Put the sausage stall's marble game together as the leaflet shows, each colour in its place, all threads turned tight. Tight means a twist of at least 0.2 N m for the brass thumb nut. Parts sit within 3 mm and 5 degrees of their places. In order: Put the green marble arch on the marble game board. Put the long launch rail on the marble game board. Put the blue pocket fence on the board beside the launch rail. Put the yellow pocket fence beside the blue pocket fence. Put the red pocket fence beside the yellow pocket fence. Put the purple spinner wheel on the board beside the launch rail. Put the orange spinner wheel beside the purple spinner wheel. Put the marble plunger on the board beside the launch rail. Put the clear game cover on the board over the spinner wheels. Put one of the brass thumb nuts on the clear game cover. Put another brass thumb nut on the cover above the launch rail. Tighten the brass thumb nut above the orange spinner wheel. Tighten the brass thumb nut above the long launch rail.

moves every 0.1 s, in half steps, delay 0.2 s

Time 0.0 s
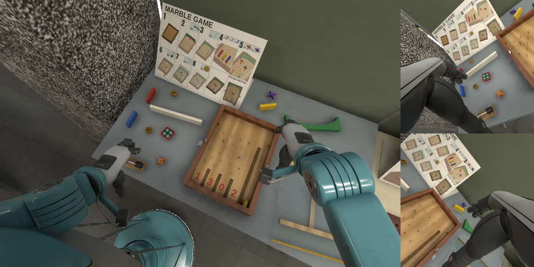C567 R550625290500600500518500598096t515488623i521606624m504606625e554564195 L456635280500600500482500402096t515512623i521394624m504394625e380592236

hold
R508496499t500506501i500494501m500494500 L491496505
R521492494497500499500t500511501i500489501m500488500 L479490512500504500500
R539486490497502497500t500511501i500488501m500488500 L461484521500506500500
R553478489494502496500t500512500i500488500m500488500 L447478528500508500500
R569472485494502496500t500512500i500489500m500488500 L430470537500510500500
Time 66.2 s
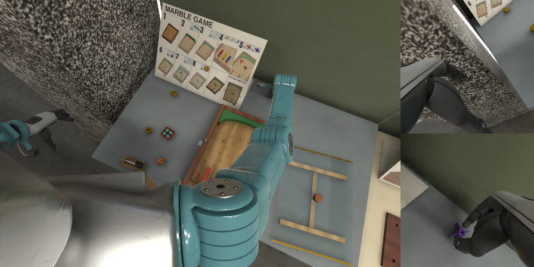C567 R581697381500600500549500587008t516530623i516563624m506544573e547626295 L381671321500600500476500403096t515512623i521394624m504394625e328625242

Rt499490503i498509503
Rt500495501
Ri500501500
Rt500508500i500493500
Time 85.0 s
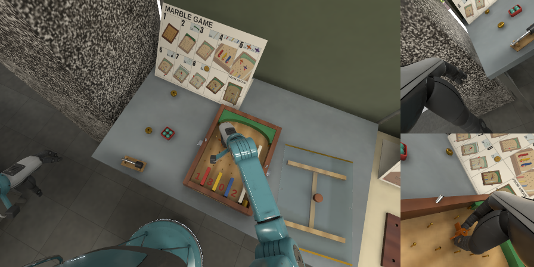C567 R525693324500600503486497599006t515531624i516559626m506545563e547642229 L380671285500600500477500403096t515512623i521394624m504394625e327625205

R496444500498476501500t499494500m500499507e528476513
R487434499496454500500t500498500i500504500m500500504
R465438492495440498500
R441454484495434498500m500500502
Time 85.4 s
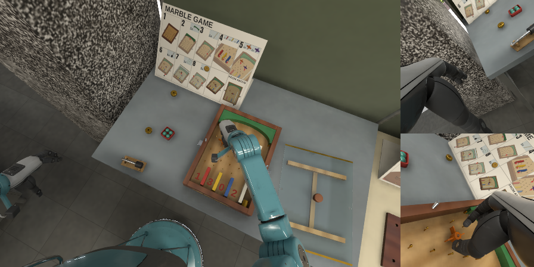C567 R524686324500600503479497598020t515522624i515571625m506544567e551640230 L380671285500600500477500403096t515512623i521394624m504394625e327625205

R426472479493432498500
R421486476495432498500m500500502
R419494477495432498500m500500502
R416498476494432496500m500500502
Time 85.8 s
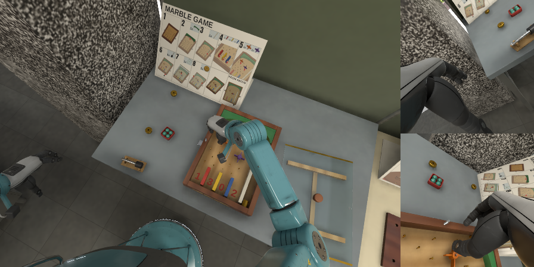C567 R513676321502600499438501579020t515522624i515572625m506544570e556633238 L380671285500600500477500403096t515512623i521394624m504394625e327625205

R416500476496432495500m500500502
R416500476498434494500m500500502
R419498477499434496500m500500502
R418500475498434494500
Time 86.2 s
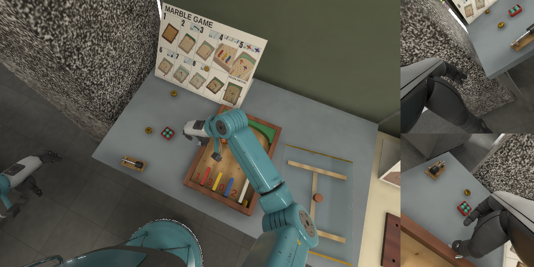C567 R496675316506600498408506540020t515522624i515572625m506544572e550632248 L380671285500600500477500403096t515512623i521394624m504394625e327625205

R418500475498434494500
R418500475500434494500
R418498475502434495500
R418498475502434495500
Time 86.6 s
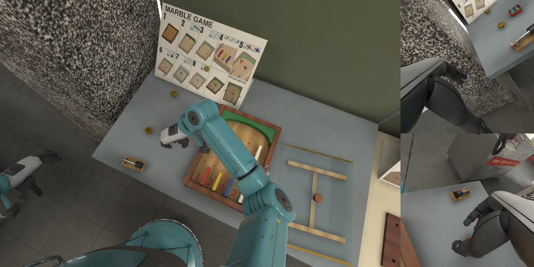C567 R479675311510599501401510492020t515522624i515572625m506543574e539632259 L380671285500600500477500403096t515512623i521394624m504394625e327625205

R420500474502434495500
R420502474502434495500
R420508474504432494500
R424518475505434496500
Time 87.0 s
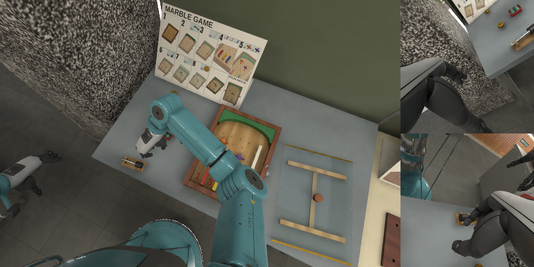C567 R462675306512599508417515447020t515522624i515572625m506543574e524630269 L380671285500600500477500403096t515512623i521394624m504394625e327625205

R438534478506438498500
R453546483504444499500
R475546490504464499500
R490536497
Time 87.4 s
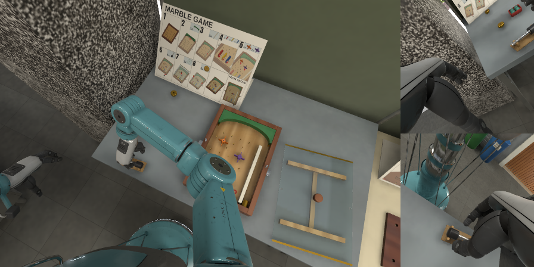C567 R446679301509598517451519415020t515522624i515572625m506543574e506626273 L380671285500600500477500403096t515512623i521394624m504394625e327625205

R500522500
hold
hold
hold
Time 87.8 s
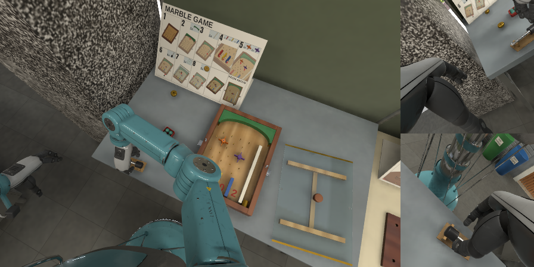C567 R443687300507598519466521408020t515522624i515572625m506543574e499626273 L380671285500600500477500403096t515512623i521394624m504394625e327625205

R500512500t500498500i500501500
R500524500
R500532500
R500536500
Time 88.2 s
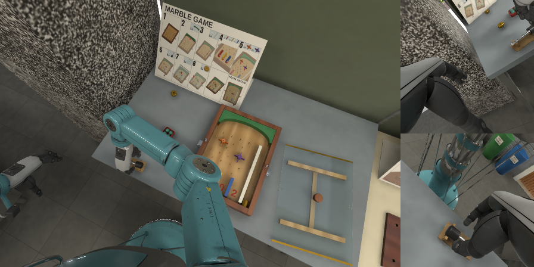C567 R443689300507598519465521408021t515522624i515572625m506543574e499627273 L380671285500600500477500403096t515512623i521394624m504394625e327625205

R499532498
R500522500
R500512500
R500504500
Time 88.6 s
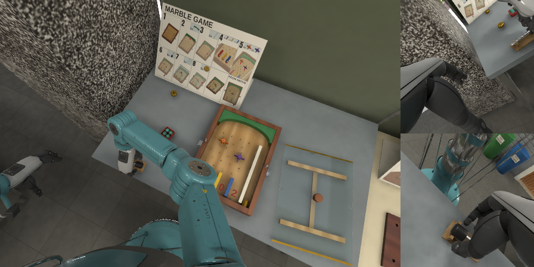C567 R443695300507598519465521408022t515521624i515573625m506544574e497628271 L380671285500600500477500403096t515512623i521394624m504394625e327625205

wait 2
Rt500506500i500495500
hold
Ri500495500
Rt500505500i500495500
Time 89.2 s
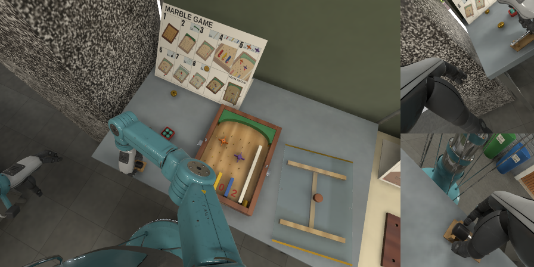C567 R443696300507598519465521408021t515521624i515572625m506544574e496628271 L380671285500600500477500403096t515512623i521394624m504394625e327625205

Rt500504500i500495500
Rt500504500i500495500
Rt500504500i500495500
Rt500503499i500496499
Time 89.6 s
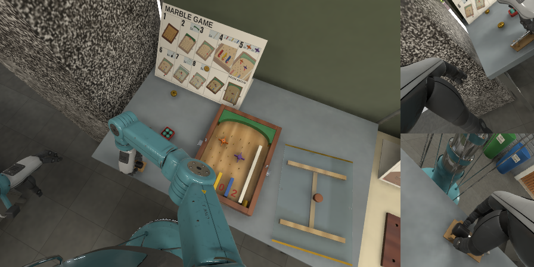C567 R443696300507598519465521408011t515528624i515566626m506544574e496628271 L380671285500600500477500403096t515512623i521394624m504394625e327625205

Rt501508497i501491497m500500497
Rt501514495i502486495
Rm500500497
Rt501514496i502487496m500500497e493508492
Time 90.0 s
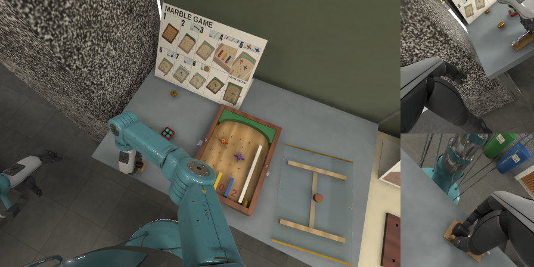C567 R443696300507598519465521408009t515529624i515563625m506544573e496628271 L380671285500600500477500403096t515512623i521394624m504394625e327625205

Rm500500497e489514487
R499494498m500500497
R500478500m500500497
R501458502498504501500
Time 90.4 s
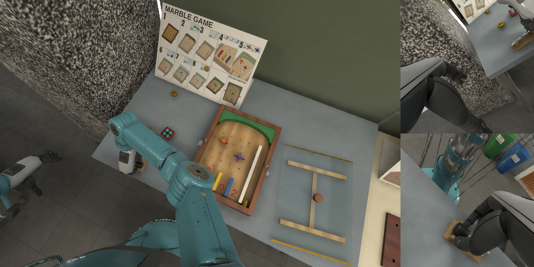C567 R443696300507598519465520408008t515530624i515563625m506544569e495630269 L380671285500600500477500403096t515512623i521394624m504394625e327625205

R501436502496514501500m500500497
R504418499494524502500e538492516
R517402489491534503500m500500497e557496511
R542404476489540506500
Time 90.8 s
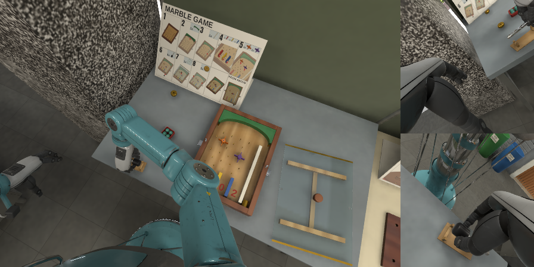C567 R443686300508598517459519411008t515530624i515563625m507544566e498629270 L380671285500600500477500403096t515512623i521394624m504394625e327625205

R572430454488544507500
R596460437488546509500m500501498
R608484430488546509500
R611496426488546509500
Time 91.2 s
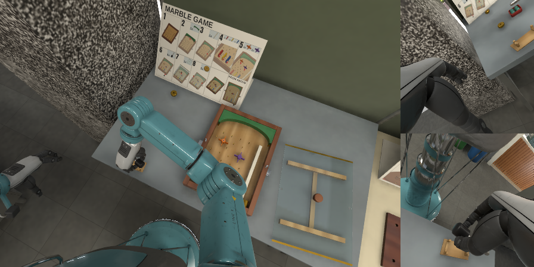C567 R451670295507599510438512423008t515530624i515563625m507544564e514632269 L380671285500600500477500403096t515512623i521394624m504394625e327625205

R611502426489546511500
R611502426492546512500
R611502426493544511500e628470363
R604502429493542511500e615448361
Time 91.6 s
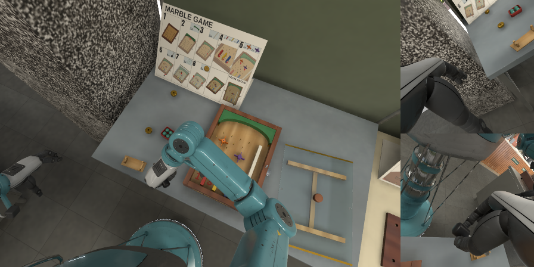C567 R477667277500600501413501451009t515530624i515563625m507545562e542637249 L380671285500600500477500403096t515512623i521394624m504394625e327625205

R588502439495536508500e593434378
R575500449496530508500e570430395
R569500455496528508500e546438395
R570502453498528507500e511466376
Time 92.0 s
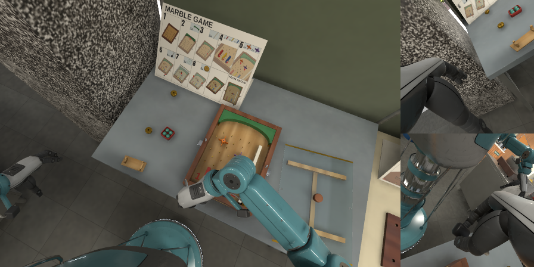C567 R497667263493600499403492479009t515530624i515563625m507545562e566627221 L380671284500600500477500403096t515512623i521394624m504394625e327625205

R573502449498528507500e473498359
R578506445498532507500e453502355
R588518439499538509500e440488356
R596538437500542511500e418496366
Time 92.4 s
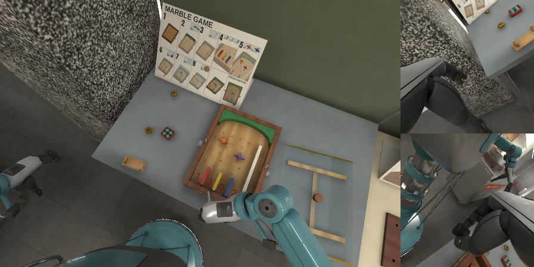C567 R511667253486599500401486499009t515530624i515563625m507545562e569620195 L380671285500600500477500403096t515512623i521394624m504394625e327625205

R578566445500542511500e406520403
R549588460502540510500
R522592479501532508500
R505578492500524504500
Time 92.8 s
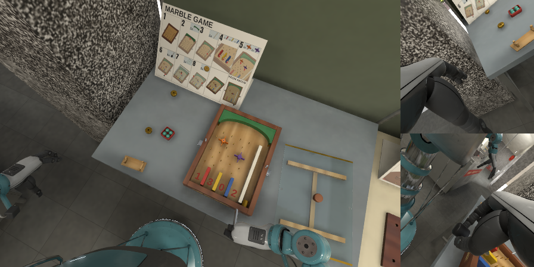C567 R528677242478597507407477528009t515530624i515563625m507545562e553620169 L380671284500600500477500403096t515512623i521394624m504394625e327625205

R499556498501514502500
R499536498
R500518500
hold
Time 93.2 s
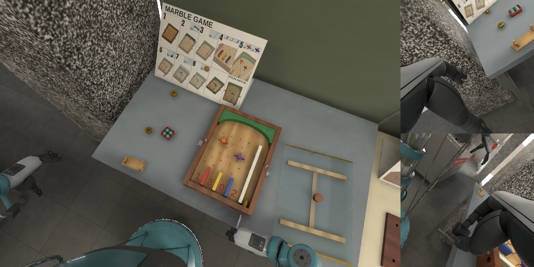C567 R529691240476596511413474542009t515530624i515563625m507545562e543626166 L380671285500600500477500403096t515512623i521394624m504394625e327625205

hold
hold
R501500502
R503500507501502497500
R505500509
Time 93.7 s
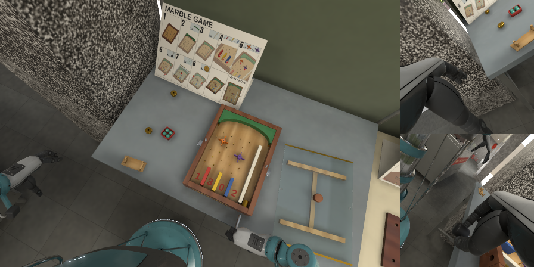C567 R529693240476597511413474542009t515530624i515563625m507545562e542627166 L380671285500600500477500403096t515512623i521394624m504394625e327625205

R506500511502502499500
R506500511
R506500511
R504500511
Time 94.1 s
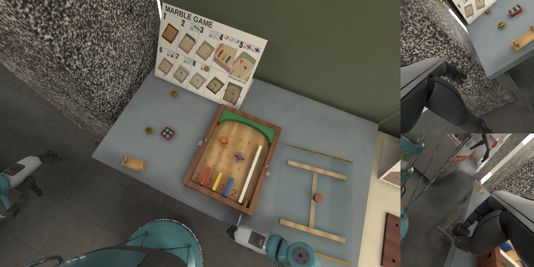C567 R530693242477597512413475542009t515530624i515563625m507545562e543627167 L380671285500600500477500403096t515512623i521394624m504394625e327625205

R504500511
R504500511
R504500511
R506500511
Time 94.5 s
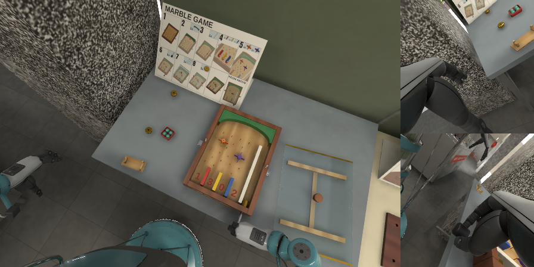C567 R532693244477597512413474542009t515530624i515563625m507545562e544628169 L380671285500600500477500403096t515512623i521394624m504394625e327625205

R505500509
R503500509
R504500511
R504500511
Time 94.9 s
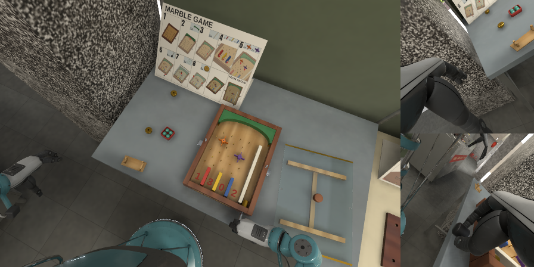C567 R533693246477597512413474542009t515530624i515563625m507545562e545629171 L380671285500600500477500403096t515512623i521394624m504394625e327625205

R506500511
R506500511
R504500511
R504500511
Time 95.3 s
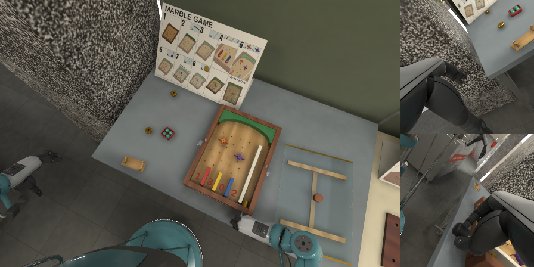C567 R533693249477597512413474542009t515530624i515563625m507545562e546630173 L380671285500600500477500403096t515512623i521394624m504394625e327625205

R504500511
R504500511
R505500509
R505498509
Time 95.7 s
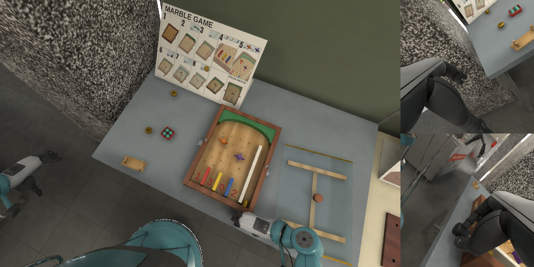C567 R535693251477597512413474542009t515530624i515563625m507545562e547631175 L380671285500600500477500403096t515512623i521394624m504394625e327625205

R504498511
R504500511
R504500511
R504500511
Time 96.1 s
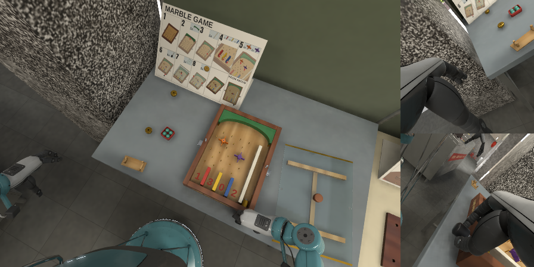C567 R536693253477597512413474542009t515530624i515563625m507545562e548631177 L380671285500600500477500403096t515512623i521394624m504394625e327625205

R506500511
R506500511
R503500507
R501500504
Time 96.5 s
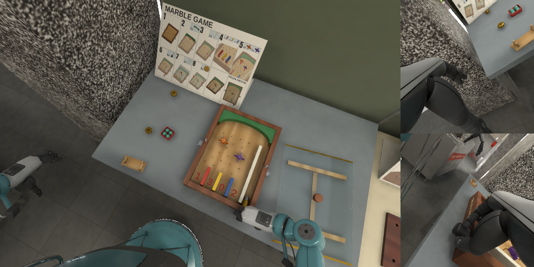C567 R537693256477597512413474542009t515530624i515563625m507545562e549632179 L380671285500600500477500403096t515512623i521394624m504394625e327625205

hold
hold
R501500502t500510498i501490497
R501500502502502499500t500503499i500496499
Rt500499500i500501500
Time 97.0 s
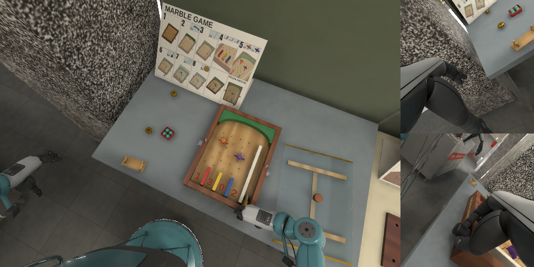C567 R537693256477597512413474542009t515530624i515563625m507545562e550632180 L380671285500600500477500403096t515512623i521394624m504394625e327625205

Rt500499500i500502500
R500500500t500498500i500502500
R499496498t500498500i500502500
R499484496t499495500i500505500m500499502
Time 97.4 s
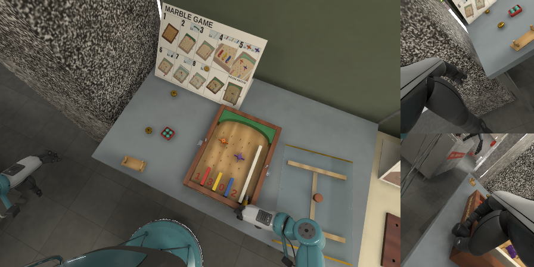C567 R537693257478597513413474543012t516528624i515565625m507545562e549632179 L380671285500600500477500403096t515512623i521394624m504394625e327625205

R498470494i500505500m500499506
R499452496499504498500t500497500
R502436499497508497500m500500506
R519424506496512495500m500500506
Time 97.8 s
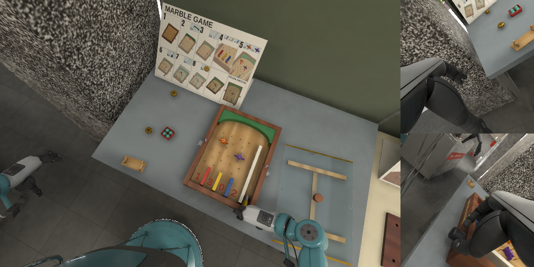C567 R537689256478597513414475543018t515524624i515570625m507544566e550631178 L380671285500600500477500403096t515512623i521394624m504394625e327625205

R545422511495516493500m500500506
R577444516495520493500m500499503
R603470524493522492500m500500502
R615490528493522492500
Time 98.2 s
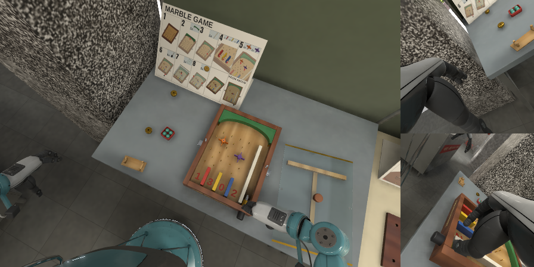C567 R544673257484598512417480552019t515523624i515571625m507544573e553625174 L380671285500600500477500403096t515512623i521394624m504394625e327625205

R617496529493520492500
R610500527495520491500
R601500524495518491500
R584500520495516493500
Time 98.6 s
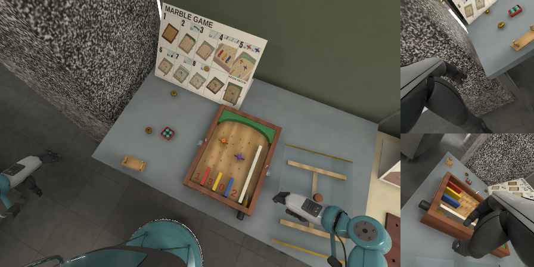C567 R568671262490599509426487565019t515523624i515571625m507543574e561622181 L380671285500600500477500403096t515512623i521394624m504394625e327625205

R568500515496514495500
R551500511496510495500
R535500508497506497500
R519500506
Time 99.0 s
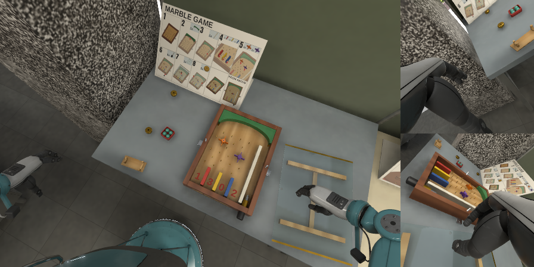C567 R585671266495600506433492574019t515523624i515571625m507543574e567620188 L380671285500600500477500403096t515512623i521394624m504394625e327625205

hold
hold
hold
Rt500499501i500502501m499500501
Rt500491502i501510502m499501510
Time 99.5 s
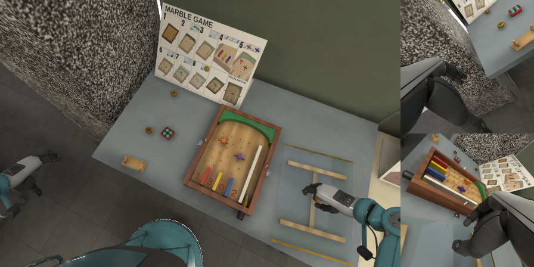C567 R588671267496600505434493575019t515523624i515571625m507543574e568619191 L380671285500600500477500403096t515512623i521394624m504394625e327625205

Rt500479502i503522502m498514535
Rt500471499i506528499m498537547
Rt500473497i506521497m499557539
Ri506514497m502545519
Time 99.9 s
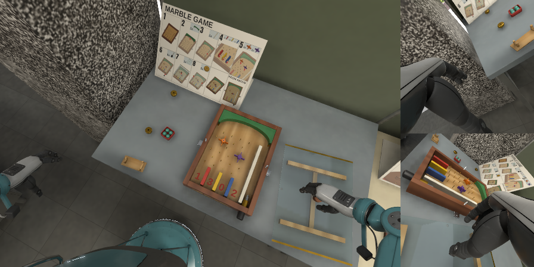C567 R588671267496600505434493575042t515510627i517587628m505547597e568619191 L380671285500600500477500403096t515512623i521394624m504394625e327625205

Rm502528503
Rm502513499
hold
R503500501t500502501i500494501m500496500
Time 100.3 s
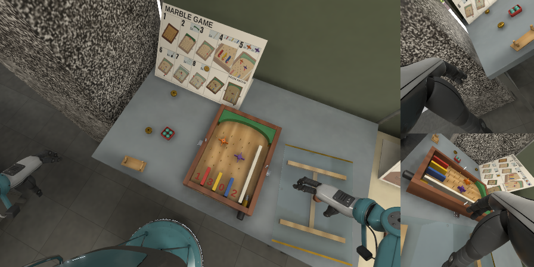C567 R588671267496600505434493575096t515489623i523605625m506598626e568619191 L380671285500600500477500403096t515512623i521394624m504394625e327625205

R517502504499504498500t500508501i500488501m500488500
R535502508497506497500t500511501i500486501m500488500
R558504513494510496500t500513501i500488500m500488500
R569512515494514496500i500489500m500488500
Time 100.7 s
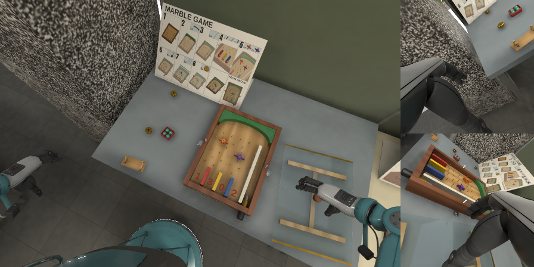C567 R590671267497600505435494576090t515492624i524597626m506596625e569618192 L380671285500600500477500403096t515512623i521394624m504394625e327625205

R561534514494514496500i500489500m500488500
R544552509494512496500t500503498i500490500m500489500e508498538
R524550506497508497500t500507499i500495500m500495500
R508538504t500510500i500496500m500496500
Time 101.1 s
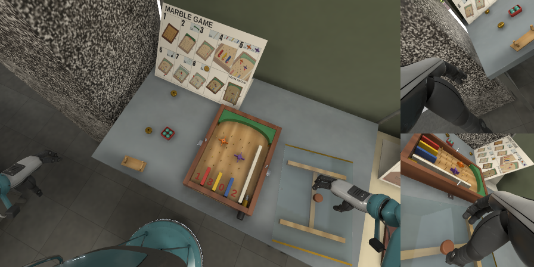C567 R602675269499600501441498581065t515504625i524584626m506584625e572617200 L380671285500600500477500403096t515512623i521394624m504394625e327625205

R500520500t500506500i500499500m500499500
R499508498i500496500m500497500
Rt500501500i500499500m500499500
Rt500504500
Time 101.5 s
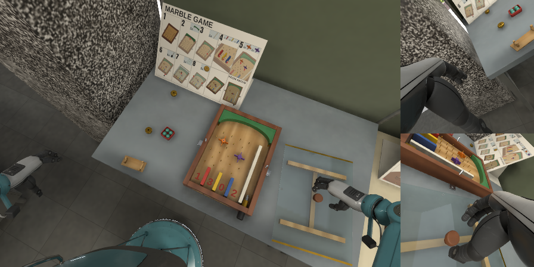C567 R605683270500600500444500583050t515512625i524578626m506578625e572618205 L380671285500600500477500403096t515512623i521394624m504394625e327625205

Rt500506500i500497500m500498500
R500506500t500505500i500499500m500499500
R500516500t500502500i500498500m500498500
R501528502t500507499i500497499m500496499
